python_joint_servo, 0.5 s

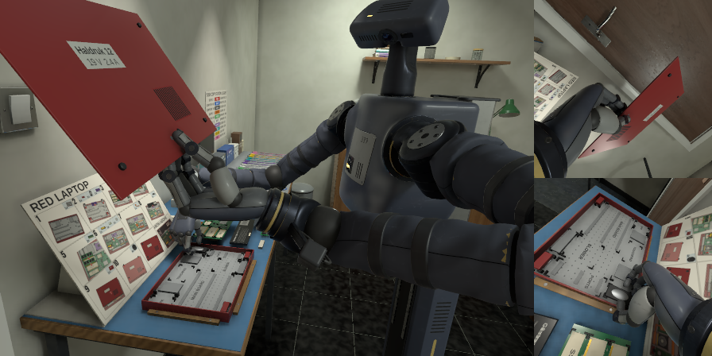R joints 37 30 -35 82 69 -87 -41, 518 -180 19, -23 -10 -97, 31 93 -17, 18, tips 16 24 107, 17 67 109, 6 45 62, -10 43 56, -22 42 50. L joints 47 90 -67 139 -55 -55 -60, 482 321 443, 49 -14 86, -86 3 50, 0, tips 16 -41 123, 21 -53 125, 5 -51 125, -12 -48 117, -28 -53 108. Torso joints 707. Base. Camera 416 723 522, -11 -95 -29, -99 10 4
right.servo_j([0.649, 0.528, -0.606, 1.433, 1.204, -1.514, -0.709])
right.gripper.move(0.018)
right.move_thumb(0.016, 0.024, 0.107)
right.move_index(0.017, 0.067, 0.109)
right.move_middle(0.006, 0.045, 0.062)
right.move_ring(-0.010, 0.043, 0.056)
right.move_little(-0.022, 0.042, 0.050)
left.servo_j([0.827, 1.579, -1.165, 2.428, -0.955, -0.955, -1.055])
left.gripper.move(0.000)
left.move_thumb(0.016, -0.041, 0.123)
left.move_index(0.021, -0.053, 0.125)
left.move_middle(0.005, -0.051, 0.125)
left.move_ring(-0.012, -0.048, 0.117)
left.move_little(-0.028, -0.053, 0.108)
torso.move(0.707)
base.move(0.000, 0.000, 0.000)

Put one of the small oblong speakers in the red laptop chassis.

right.servo_j([0.652, 0.530, -0.604, 1.443, 1.206, -1.521, -0.699])
right.move_thumb(0.016, 0.024, 0.106)
right.move_index(0.017, 0.070, 0.109)
right.move_middle(0.006, 0.044, 0.067)
right.move_ring(-0.010, 0.041, 0.060)
right.move_little(-0.022, 0.041, 0.053)
left.servo_j([0.827, 1.578, -1.165, 2.428, -0.957, -0.956, -1.055])
left.move_thumb(0.017, -0.080, 0.099)
left.move_index(0.019, -0.032, 0.114)
left.move_middle(0.005, -0.038, 0.117)
left.move_ring(-0.011, -0.047, 0.117)
